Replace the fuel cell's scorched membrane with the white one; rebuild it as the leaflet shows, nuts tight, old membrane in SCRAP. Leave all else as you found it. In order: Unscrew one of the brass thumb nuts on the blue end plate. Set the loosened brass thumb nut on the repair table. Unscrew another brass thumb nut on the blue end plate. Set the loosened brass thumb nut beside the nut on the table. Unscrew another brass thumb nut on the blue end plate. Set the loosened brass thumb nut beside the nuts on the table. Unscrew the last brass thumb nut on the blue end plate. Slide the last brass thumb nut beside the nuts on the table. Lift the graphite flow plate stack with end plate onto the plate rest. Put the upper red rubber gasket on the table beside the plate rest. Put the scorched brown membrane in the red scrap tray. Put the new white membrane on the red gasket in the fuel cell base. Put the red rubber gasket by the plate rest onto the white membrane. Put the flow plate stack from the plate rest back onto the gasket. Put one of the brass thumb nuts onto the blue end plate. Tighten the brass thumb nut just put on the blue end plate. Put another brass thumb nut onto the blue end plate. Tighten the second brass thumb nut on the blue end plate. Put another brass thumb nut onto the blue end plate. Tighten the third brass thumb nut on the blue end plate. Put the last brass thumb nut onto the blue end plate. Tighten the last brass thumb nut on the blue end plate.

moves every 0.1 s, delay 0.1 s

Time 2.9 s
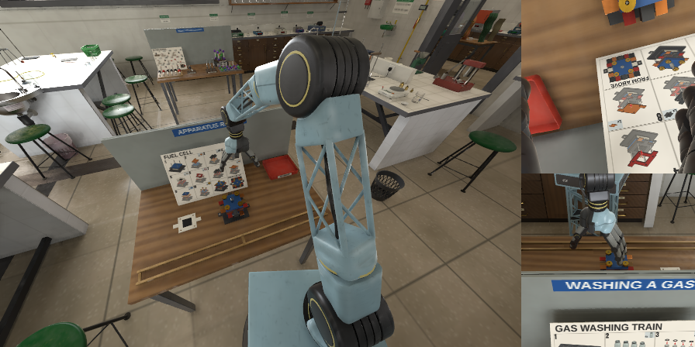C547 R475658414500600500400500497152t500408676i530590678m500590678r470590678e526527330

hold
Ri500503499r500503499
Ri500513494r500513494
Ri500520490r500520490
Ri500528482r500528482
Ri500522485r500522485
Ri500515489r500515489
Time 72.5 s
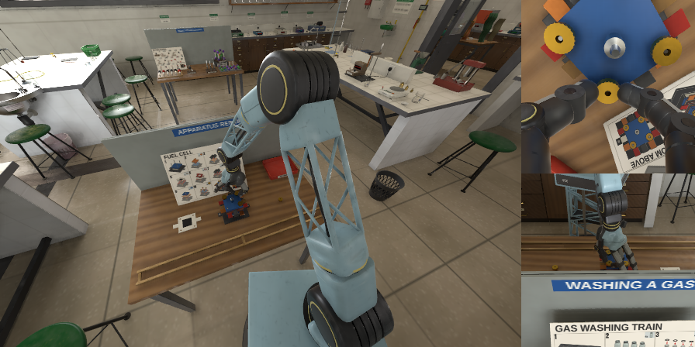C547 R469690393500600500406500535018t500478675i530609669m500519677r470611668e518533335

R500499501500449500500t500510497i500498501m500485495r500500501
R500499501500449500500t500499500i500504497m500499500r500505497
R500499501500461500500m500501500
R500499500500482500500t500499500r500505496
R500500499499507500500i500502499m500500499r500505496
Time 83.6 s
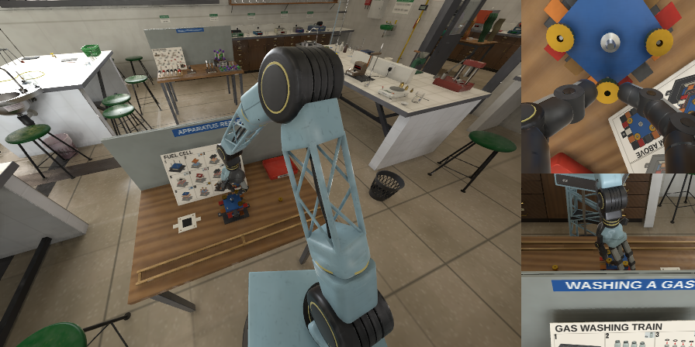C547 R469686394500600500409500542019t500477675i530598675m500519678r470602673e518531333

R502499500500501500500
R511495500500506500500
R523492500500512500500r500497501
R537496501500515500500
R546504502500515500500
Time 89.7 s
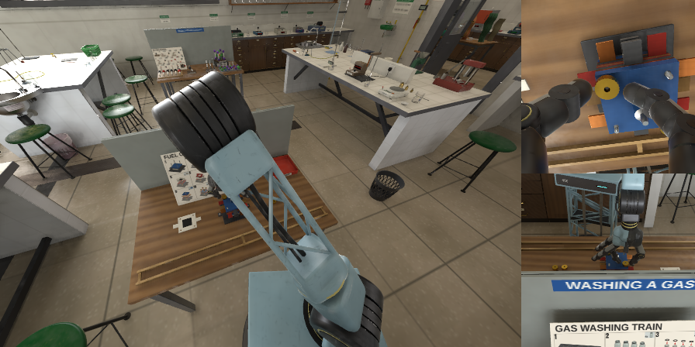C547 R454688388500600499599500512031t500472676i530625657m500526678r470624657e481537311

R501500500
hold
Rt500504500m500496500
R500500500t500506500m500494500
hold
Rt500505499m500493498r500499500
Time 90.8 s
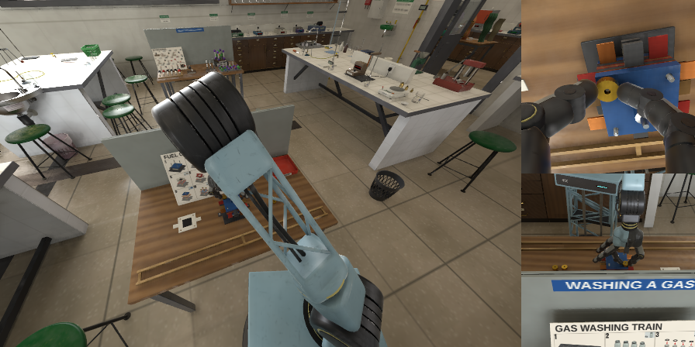C547 R454689388500600500599500514018t500478675i530620661m500519677r470619662e482537311

R500499500500449500500i500492505r500492505
R500500500500448500500t500516494i500493505m500477490r500492505
R500500500500448500500t500514495m500479492r500492505
R500500500500449500500t500513495i500495503m500481492r500492505
R500500500500449500500t500512496i500498501m500481493r500492505
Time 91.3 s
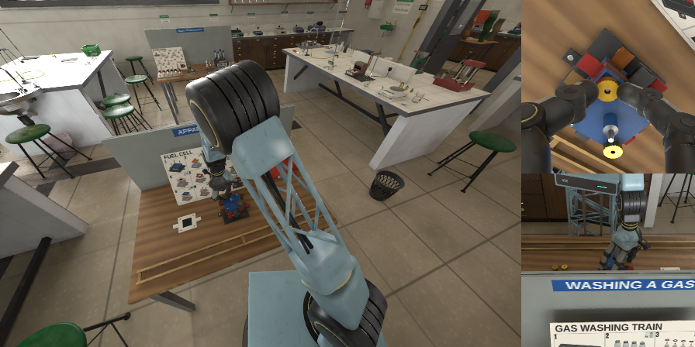C547 R454689388500600500545500590017t500478675i530608670m500519677r470606670e492535319

R500500500500449500500t500509497i500501499m500486495r500495502
R500500500500449500500t500503499m500496499r500502499
R500500501500452500500t500499500i500502499m500500499r500506497
R500500501500470500500m500501500
R501500501500494500500
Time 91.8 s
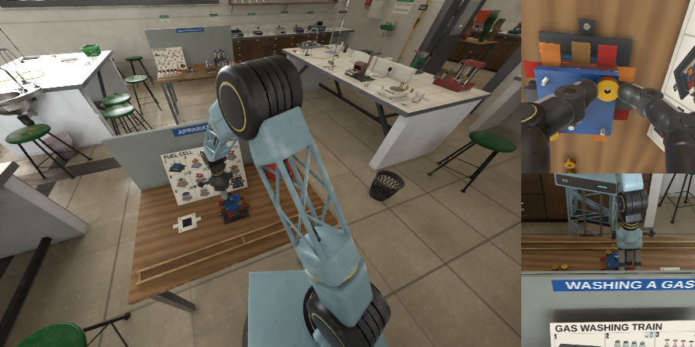C547 R453689388500600500454500589020t500477676i530608670m500520678r470602673e502534326

R501500500500521500500t500500499m500501500
R501500500500541501500t500497500m500503500
R500500500500550501500t500496500m500504500
R500500500500552500500t500496500m500503500
R500501500499552500500
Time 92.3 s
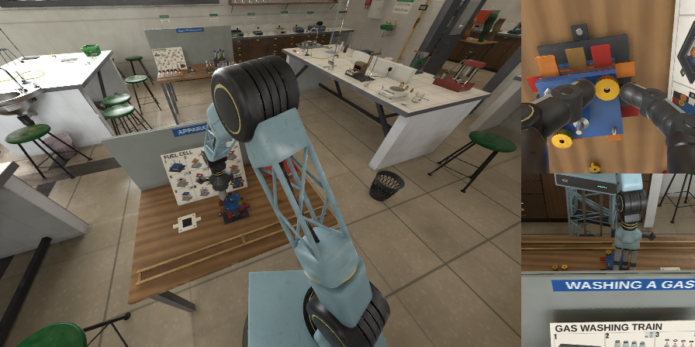C547 R454689388500600500493500600025t500474676i530608670m500523678r470605671e498534323

R500500499500552500500t500499500i500506496m500501500r500506496
R501500499500551500500i500510493m500501500r500512491e477504482
R500500499500551500500i500516487r500519486
R500500500500551500500t500503500m500497500
R501500500500551500500t500504500m500496500
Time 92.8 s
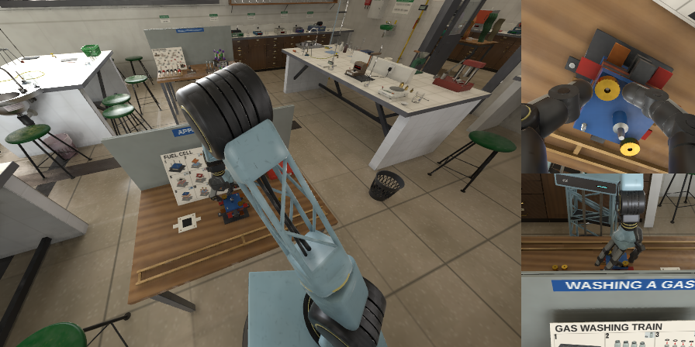C547 R454689388500600500578500562030t500472676i530616665m500525678r470616664e487536315

R501500500500539500500t500504500m500496500
R500500500500518499500t500504500m500496500
R500500500500492499500t500503499m500495498r500499500
R500500500500467500500t500515494i500501499m500476490r500497503
R500500501500453500500t500526488i500497502m500460478r500494505
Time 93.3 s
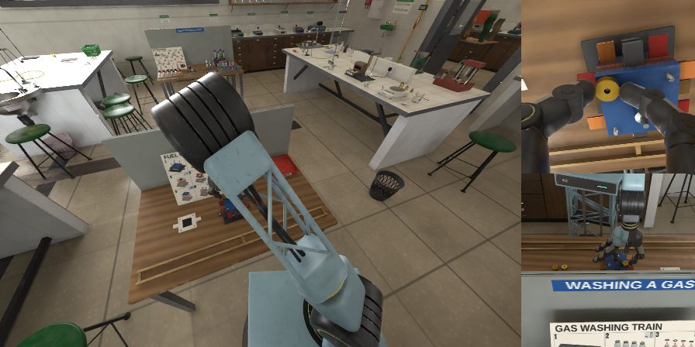C547 R454689388500600500598500518022t500476676i530620661m500521678r470624657e481537311

R500499501500448500500t500528487i500494505m500459477r500492506
R499499500500448500500i500493505m500461479r500491507
R500503499500449500500t500521491i500495503m500469484r500492506
R499504498500449500500t500513495i500495503m500475488r500492505
R499504498500448500500t500508497i500493505m500483492r500492505
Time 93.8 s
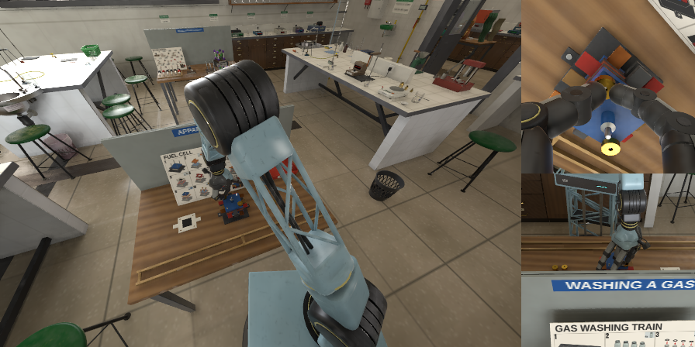C547 R454688388501600500545499589002t500486672i530611668m500511674r470613667e491534318

R500504498499448500500t500505498i500493504m500486494r500494504
R500505498499449500500t500501500i500500499m500494497r500503498
R501505498499453500500t500492503i500513491m500506502r500513491
R501505498499471500500t500487504i500519486m500514504r500517487
R502505499499494500500t500485504i500515489m500516504r500513490
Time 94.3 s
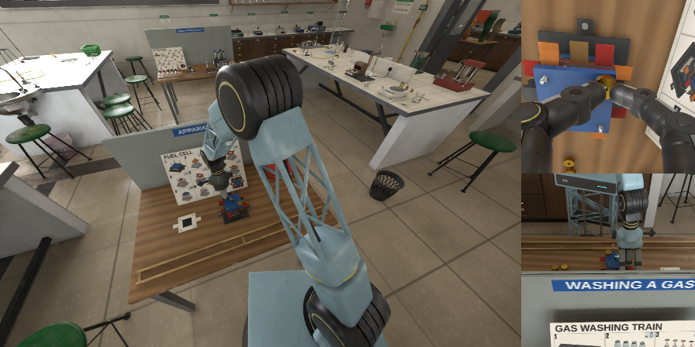C547 R453688388500600501454500589003t500486672i530608669m500512674r470610668e501534326

R502505498499521500500t500482505i500505495m500517504r500508493
R502505497499541500500t500481505i500505496m500506501
R501505497500551500500t500479505i500504496m500501500
R501503499500553500500t500490502
R501499500500552500500t500501500m500498500
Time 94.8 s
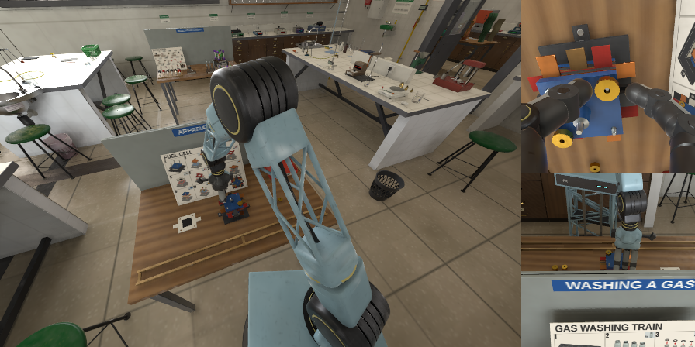C547 R454689388500600500493500600036t500469676i530623658m500528679r470624657e498534323

R501499500500551500500t500506499
R500500500500551500500m500499500
R500500499500551500500t500502499m500499500
R501500500500551500500t500504500m500496500
R500501500500551499500t500505500m500494500e476507482
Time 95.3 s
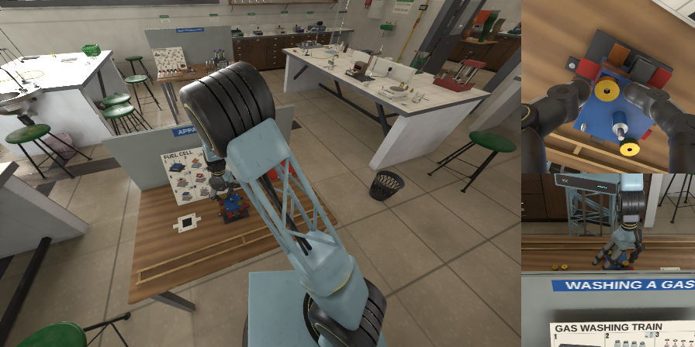C547 R454689388500600499572501570033t500470676i530625657m500526678r470624657e488535316

R500501500500539499500t500505500m500494500
R499500499501518500500t500506500
R501499500501492500500t500503499i500499501m500494498
R501500500500467500500t500510496i500495505m500483493r500495504
R500500500500453500500t500517493i500493506m500473488r500493506
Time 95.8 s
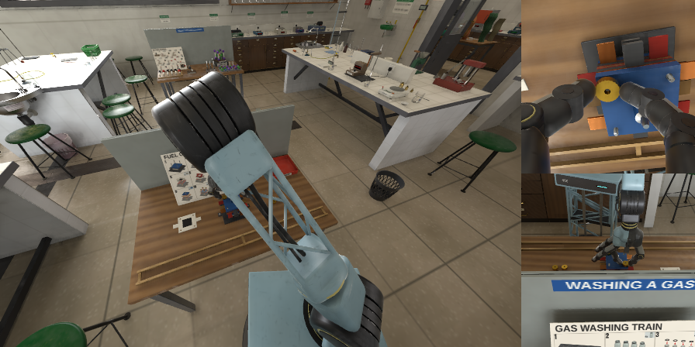C547 R454689388500600500598500518023t500475676i530625657m500521679r470624657e482537311

R500499501500449500500i500493506r500493506
R500499500500448500500t500517493i500492506m500472487r500492506
R499499500500448500500t500518493i500492506r500492506
R499499500500449500500i500492506m500473488r500492506
R499499500500449500500i500492505r500492505
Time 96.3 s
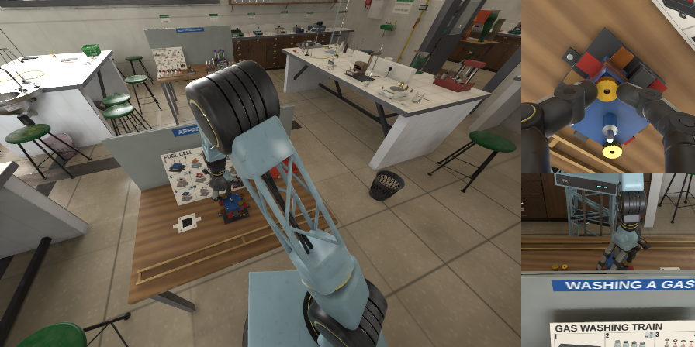C547 R454689388500600500544500590017t500477675i530615665m500518677r470614665e492535319

R500499500500449500500t500512495i500496503m500480492r500496503
R500499500500449500500t500503499i500502499m500494498r500502499
R500500500500453500500t500499500i500505496m500501500r500505496
R500500500500471501500i500504497r500504497
R500500500500494501500t500499500
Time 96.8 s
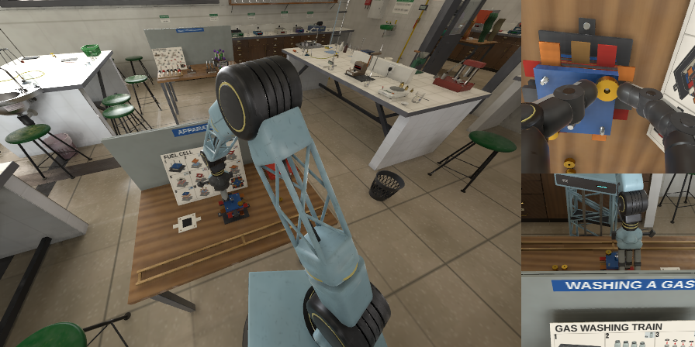C547 R453689388501600500454500589019t500477675i530611668m500519678r470611668e501534326

R501500500500521500500t500499500m500501500
R500500500499541500500t500497500m500503500
R500500500499550500500t500497500
R501500500500552500500t500497499m500502499
R501500499500552500500t500499500i500502499m500502500r500502499
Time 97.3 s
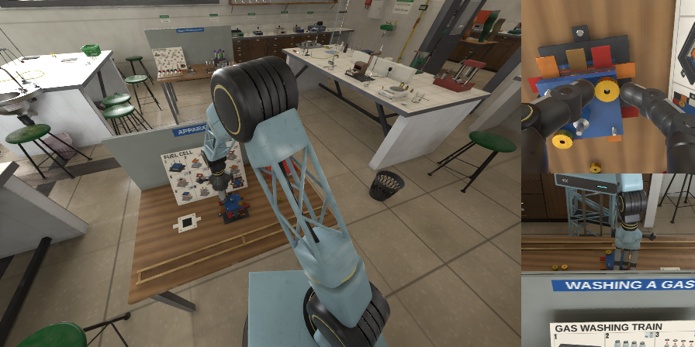C547 R454689388500600500493500600026t500474675i530613666m500523678r470613666e498534324

R500500499500551500500i500506495m500502500r500507495
R500500500500551500500t500500501i500508493m500502501r500508493e477504483
R500500500500551500500t500498501i500508493r500509492
R500500499500551500500t500502501m500497501
R501501500500551499500t500504500m500495500
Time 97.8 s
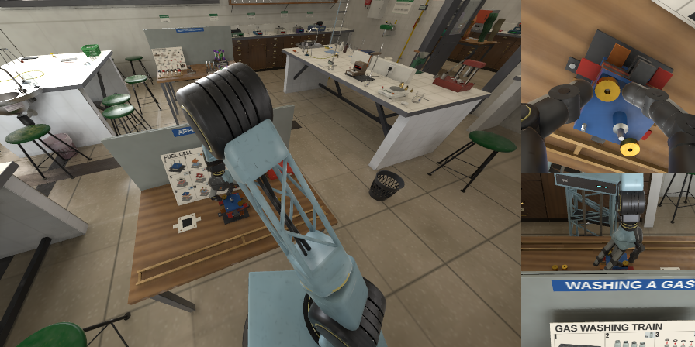C547 R454689388500600500578501562030t500472675i530617664m500525678r470621660e487536315

R501500500500539499500m500495500
R500500500500519500500t500505500
Rt500507497i500501499m500487495r500498502
Rt500517493i500498502m500471487r500495505
Rt500525489i500493505m500462480r500493506
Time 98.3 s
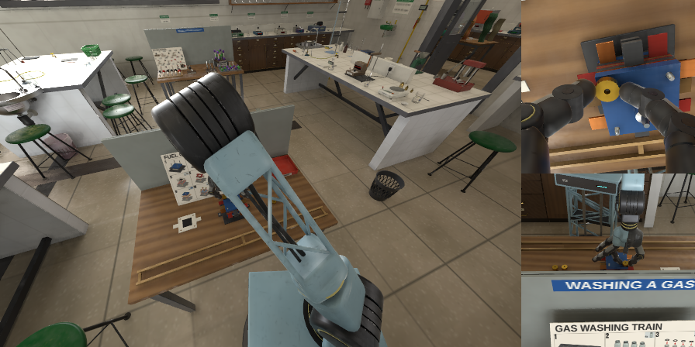C547 R454689388500600500599500511022t500475676i530622659m500521678r470624657e481538311

R500499500501488500500t500521491i500491507m500467483r500492506
R500499500501468500500t500521491i500491506m500467483r500492506
R500499500500453500500t500520492i500496503m500469485r500492506
R500500500500448499500t500519493i500499501r500492505
R500501500500448500500i500501499m500470486r500492505
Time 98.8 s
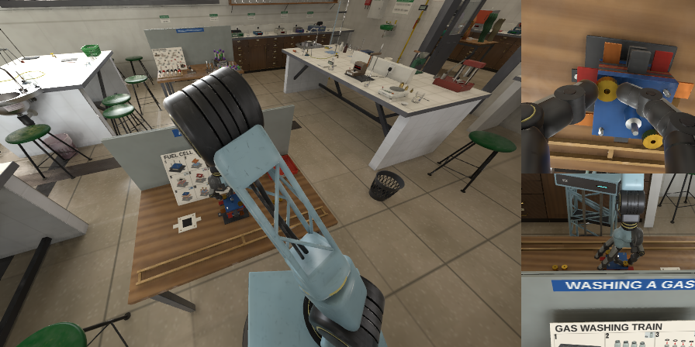C547 R454689388500600500587500550017t500478674i530607671m500518677r470614666e485536314

R499502499500448500500t500515494m500476489r500492505
R499505498500448500500t500507498m500482492r500492505
R499505498500449500500t500502500i500496502m500489496r500492505
R500505498500449499500t500501500m500491496r500494503
R500505498500448499500t500497501i500502498m500497498r500504498
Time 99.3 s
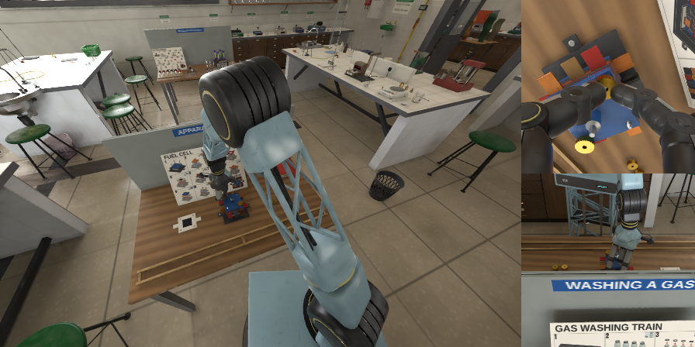C547 R454688389500600501508499600003t500486672i530607670m500512675r470602673e496534322

R500505498499452500500t500490503i500514490m500507502r500515490
R501505499499470500500t500486504i500519486m500513503r500518488
R501505499499494500500t500485504m500514503r500516489
R502505498500521500500t500483505i500509493m500511502r500513490
R502505497500542500500t500482505m500504501
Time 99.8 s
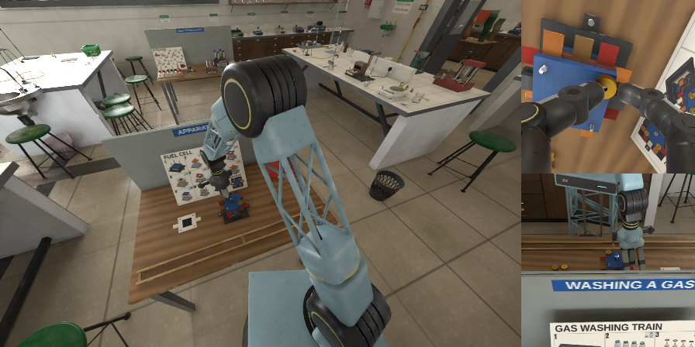C547 R453688389500600500447500585016t500483672i530621660m500522677r470616664e503534327

R501506497499551500500t500480505
R500503499500553500500t500490502r500502498
R501499500500552500500t500501500
R501499499500551500500t500506499
R500500500500551500500
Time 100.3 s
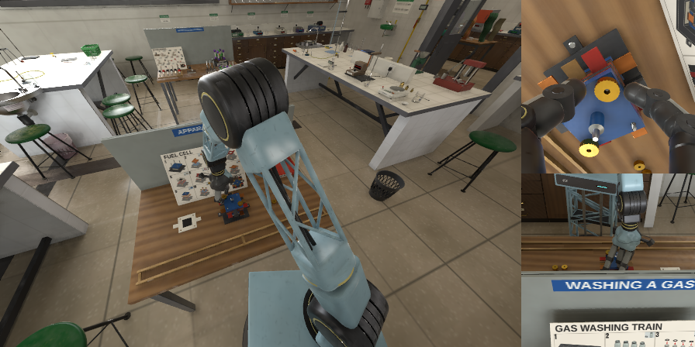C547 R454689388500600500531500595038t500465677i530625657m500527678r470624657e493534321

R500500500500551500500t500502499m500499499e478505482
R500500500501551500500t500504500m500495500
R500501500500551500500t500505500m500494500
R501500500500539500500
R501499500500518499500t500505500m500496500
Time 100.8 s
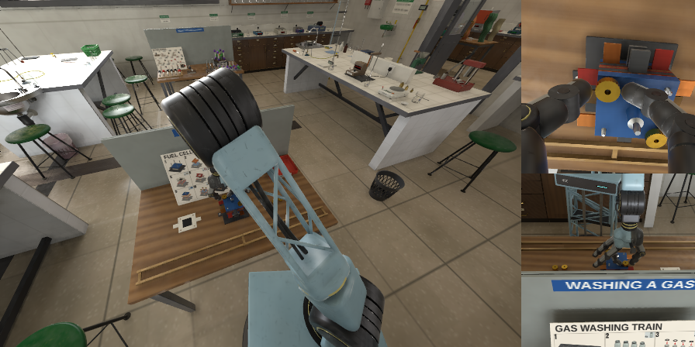C547 R454689388500600500596501529028t500472676i530625657m500523678r470624657e483537312

R500500499500492499500t500504499m500494498
R500501500500468500500t500513495i500497503m500480491r500495504
R501500501500453500500t500521491i500493506m500467484r500493506
R500499501500448500500i500492507r500492506
R499499500500448500500t500521491i500492506m500469485r500492506
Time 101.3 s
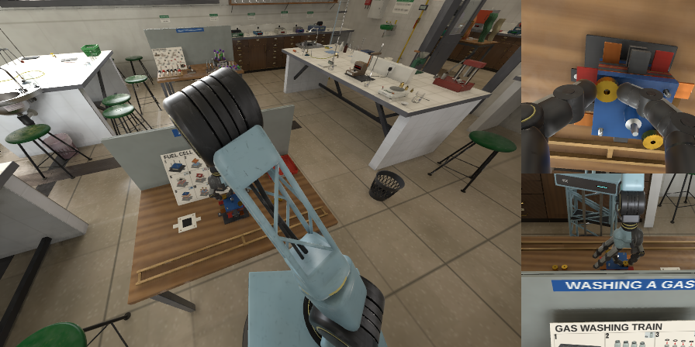C547 R454689388500600500591500542019t500477675i530624658m500519677r470622659e485536314

R500499500500448501500t500520492i500492506r500492506
R500499500500449501500i500492506m500469486r500492505
R500499500500449500500i500492505r500492505
R499499500500449500500t500514495i500495503m500478491r500496503
R500499500500449500500t500504499i500502499m500493498r500503499
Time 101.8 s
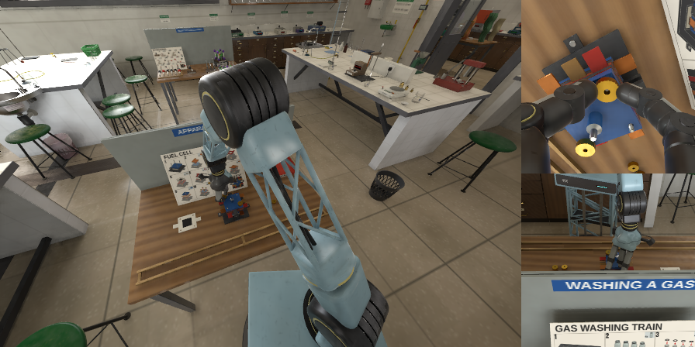C547 R454689388500600500517500599017t500477675i530612667m500518677r470610668e496534322

R500499500500453500500t500499500i500506496m500500499r500505497
R500499500500471500500m500501500
R500500500500494501500t500499499i500502498
R500500500500521501500i500502499m500500499
R501500500500541500500t500498500i500502499m500502500
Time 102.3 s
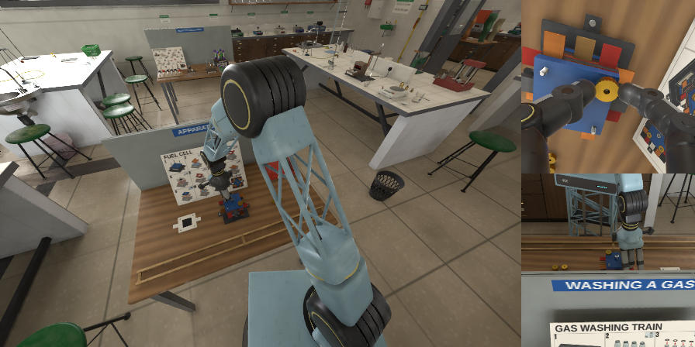C547 R453689388500600500447500585022t500475675i530610669m500520678r470612667e502534327

R500500499500550500500t500498500i500502498m500503499
R500500499500552500500t500498500i500504497
R501500500500552500500t500499500i500505496
R501500500500551500500i500509493m500502501r500506496
R500500500500551500500i500506495m500502501r500509493
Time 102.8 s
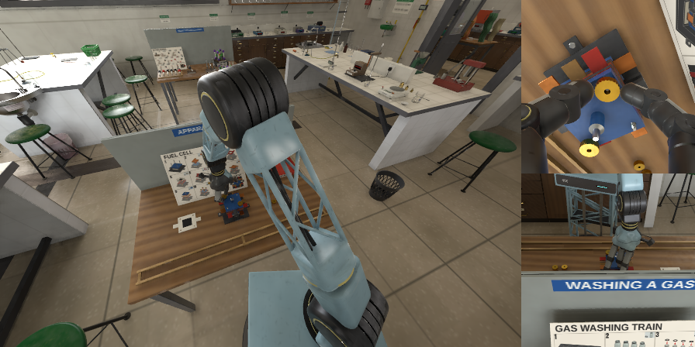C547 R454689388500600500532500595027t500473675i530611668m500523677r470613666e493534320

R500500500500551500500t500499501i500513489m500503501r500511491
R500500500500551500500t500502501i500512490m500498501
R501500499500551500500t500503501m500496501e477506483
R501500499500539500500t500504500
R500500500500518500500t500501500m500499500
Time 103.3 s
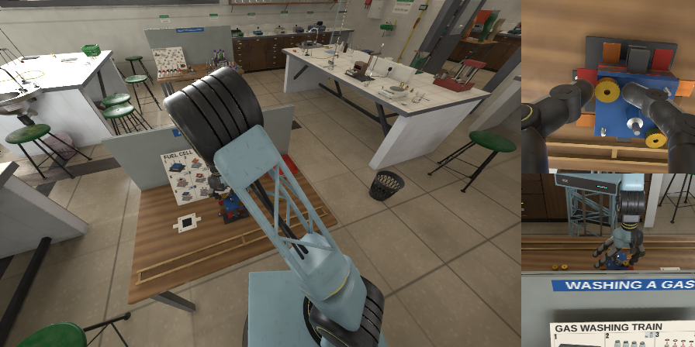C547 R454689388500600500596500529027t500474676i530621660m500524678r470624657e483537312

R501500501500492500500t500510497i500501499m500486495r500498502
R501500501500468500500t500519493i500497502m500471487r500495505
R500500500500453500500t500526489i500493506m500462481r500493506
R500499500500448500500t500524490i500491507m500466483r500492506
R500499500501448500500t500522491i500493505m500469485r500492506
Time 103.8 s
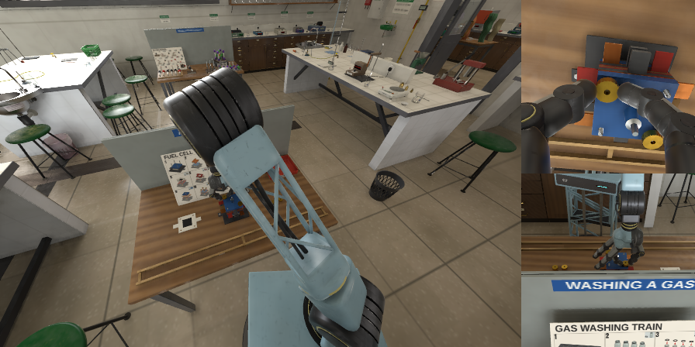C547 R454689388500600500586500550019t500477675i530617663m500519677r470621660e485536314

R500500500501449500500t500520492i500494504m500470486r500492506
R500500500500449500500t500519493i500495504m500472488r500492505
R500499500500449500500t500518493i500494504m500473488r500492505
R500499500500449500500t500513495i500496502m500480492r500496503
R500500500500449500500t500504499i500501499m500494498r500503499
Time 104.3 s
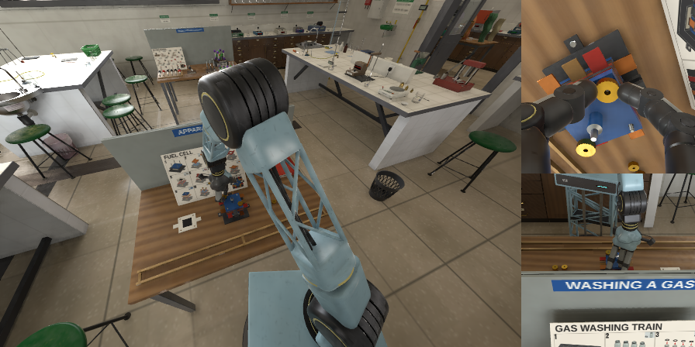C547 R454689388500600500508500600019t500477675i530608670m500520678r470608669e496534322

R500500501500452500500t500499500i500504497m500500499r500505497
R500500501500470500500m500501500
R500500500500494500500r500503497
R500500500500521500500t500500499m500501500r500504497
R501500500500542500500t500497500m500503500r500506495
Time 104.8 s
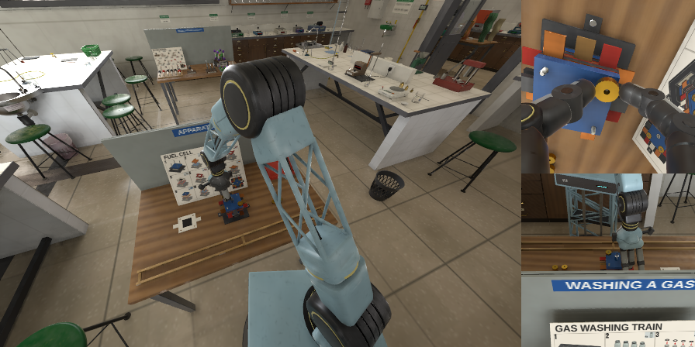C547 R453689388500600500447500585023t500475676i530609669m500521678r470608670e502534327

R500500500500551501500
R500500500500552501500t500497500r500506496
R501500499500551500500t500499500i500507495m500502500r500507495
R500500499500551500500i500511492r500507495
R500500499500551500500i500512491r500512490
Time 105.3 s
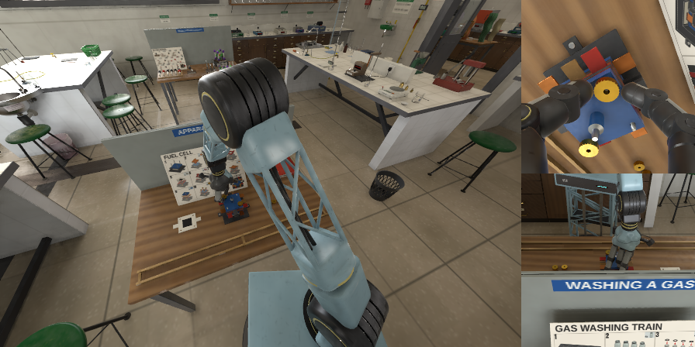C547 R454689388500600500531500595029t500472676i530611668m500524678r470611668e493534320

R501500500500551500500i500510492
R501500500500551500500t500503500m500496500r500509492
R500500500500551500500t500504500e477508482
R500500500500539500500t500504500m500495500
R500500500500519500500t500504500
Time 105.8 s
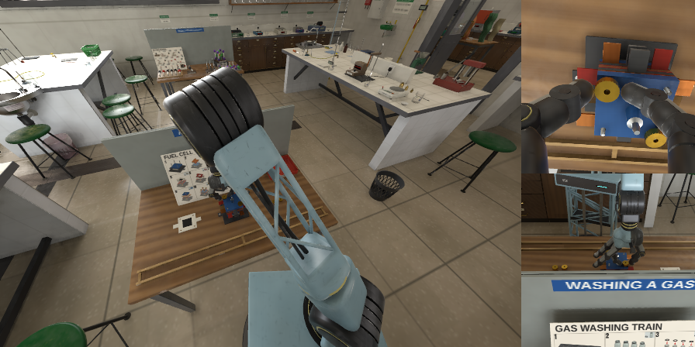C547 R454689388500600500596500529026t500474676i530624657m500523678r470620661e483537312

Rt500503499i500499500m500494498r500504496
R501500500t500513495i500497503m500479491r500501499
Rt500522490i500494505m500466483r500498502
R500500500500488500500t500524490i500492506m500465482r500494504
R500499500500468499500t500524490i500492506m500465482r500493505
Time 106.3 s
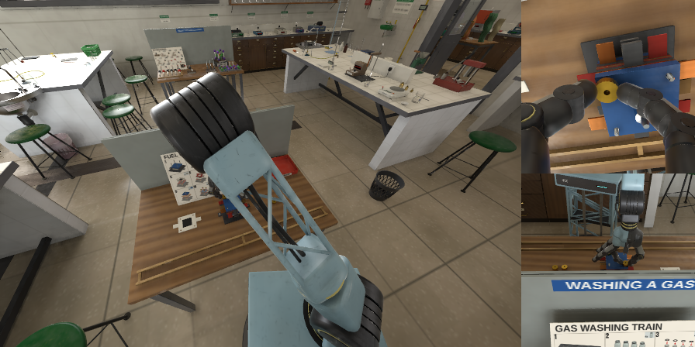C547 R454689388500600500599500512018t500477675i530622659m500518677r470618663e481537310

R500499500500453499500i500492506r500493505
R500499500500449500500t500523491i500492505m500466483r500492505
R500499500500448500500t500522491i500492505m500467483r500492505
R500499500500448500500t500521491i500492505m500467484r500492505
R500500500500449500500t500520492i500492505m500469485r500492504
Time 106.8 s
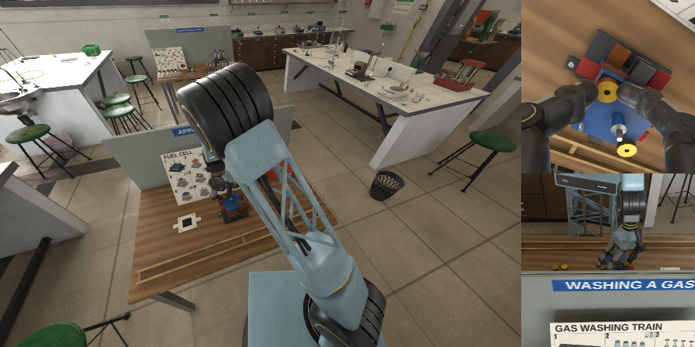C547 R454689388500600500561500579017t500478675i530609669m500518677r470607670e489535317

R500500500500449500500i500492505r500494503
R500499500500449500500t500514495i500496502m500478491r500498501
R500499500500448500500t500504499i500502499m500493498r500503499
R500500500500452501500t500499500i500505497m500501500r500504498
R500500501500471501500i500505497
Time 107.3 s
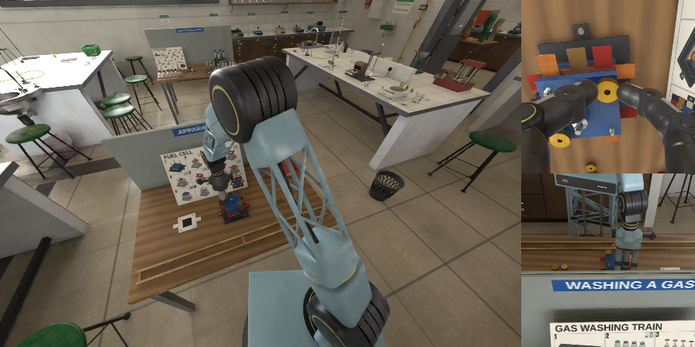C547 R453689388501600500470500595018t500478675i530601673m500519677r470601674e499534325

R501500501500494500500t500500499
R500500500500521500500t500500499m500500499
R500500500499541500500t500498500m500503500
R500500499499550500500t500498500m500503500
R500500500500552500500t500498500
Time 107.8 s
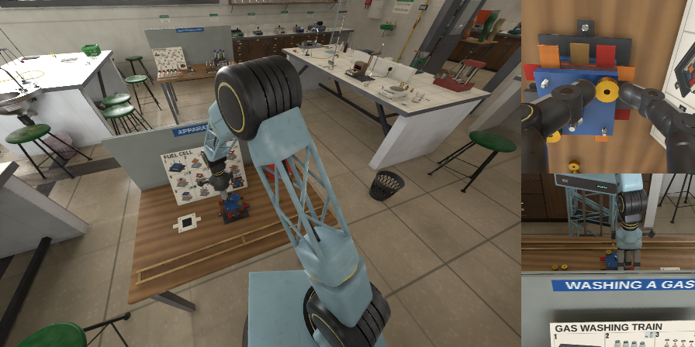C547 R453689388500600500474500597023t500475675i530606670m500521677r470604672e499534325

R501500500500552500500
R501500500500551500500i500507496m500502500r500508495
R501500499500551500500i500513492r500514491
R500500499500551500500t500498501i500518487m500501501r500520485
R500500500500551500500t500502501m500497501
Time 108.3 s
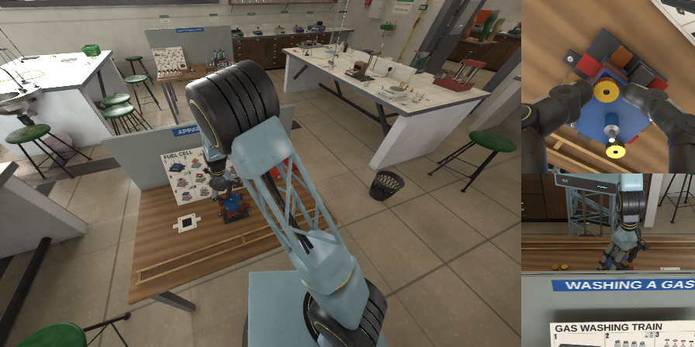C547 R454689388500600500565501576028t500473675i530612667m500524677r470610668e490535317

R501500500500551499500t500503501e476507482
R500500500500539499500t500504500m500495500
R499500500501518500500t500501500m500499500
R501500501501492500500t500508497i500499501m500487495r500502498
R501500500500468500500t500518493i500495504m500471487r500499501
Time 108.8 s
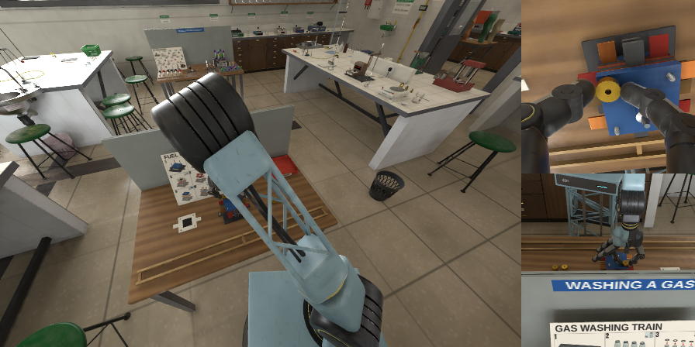C547 R454689388500600500599500513024t500475676i530625657m500522679r470621660e481538311

R500500500500453500500t500526488i500491507m500461479r500495504
R500499500500448500500t500524489i500492507m500464481r500493506
R500499500500448500500t500524490i500492506m500465482r500492506
R500499500500449500500i500492506r500493505
R500499500500449500500t500523491i500492506r500495504
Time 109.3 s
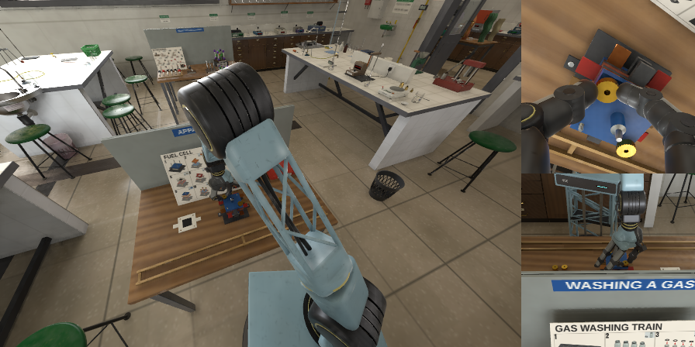C547 R454689388500600500561500580017t500478674i530616664m500518677r470614666e489535317

R500499500500449500500t500522491i500492505m500466483
R500499500500449500500t500516494i500495503m500475489
R500499500500449500500t500505499i500501499m500492498
R500499500500452500500t500499500i500506496m500500501
R500500500500471500500m500500499
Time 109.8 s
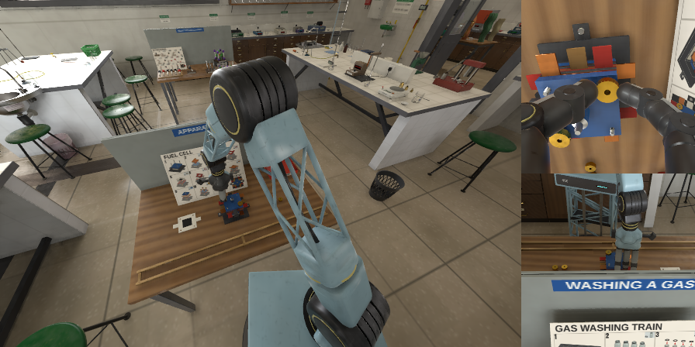C547 R454689388500600500470500595018t500477675i530606671m500519677r470609670e499534325

R500500500500494500500t500500499m500500499
R500500500500521501500t500500499m500500499
R501500500500541501500t500498499m500502499
R500500500500550500500
R500500500499552500500t500498500m500502500
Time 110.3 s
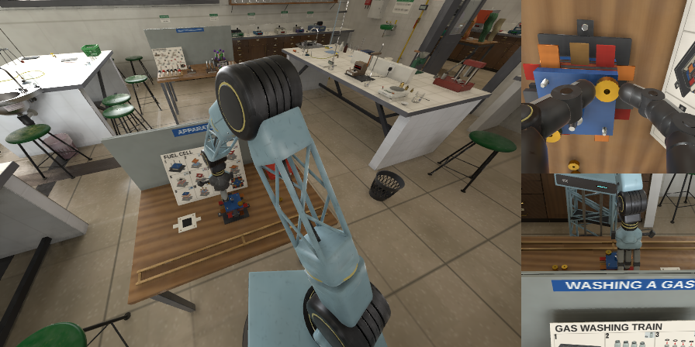C547 R454689388500600500474500597023t500475675i530611668m500521677r470609670e499534325

R500500500500552500500m500501500
R501500500500551500500i500505496m500502501r500507495
R500500499500551500500t500499501i500509493m500502501r500510492
R501500500500551500500t500497501i500512490r500513490e478504483
R501500499500551500500t500501501m500498500r500511491
